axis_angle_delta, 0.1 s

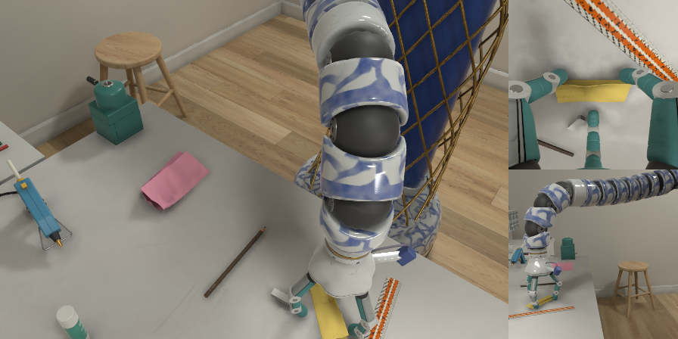R 799 258 15, 1 1 -100, 95 30 2, 75, tips 0 -45 146, 39 22 147, -39 23 147. Camera 1129 370 618, -56 -46 -69, -64 77 1

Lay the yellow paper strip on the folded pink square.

position: 0.0 0.0 -0.1; gripper: 6.9; thumb: 0.0 0.5 0.0; index: -0.5 -0.2 0.0; middle: 0.4 -0.3 0.0
